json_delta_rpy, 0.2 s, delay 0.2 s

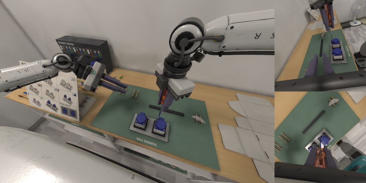R 387 -10 221, 0 -1 -100, -80 -60 1, 25. L 430 187 215, 26 -79 -55, -96 -18 -19, 20. Base. Camera 145 25 545, 64 21 -74, 31 -95 0

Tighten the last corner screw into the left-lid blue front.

{"right": {"position": {"x": 0.2, "y": -0.9, "z": 0.7}, "rotation": {"roll": 0.2, "pitch": 0.0, "yaw": 25.2}, "grip": 0.00}}
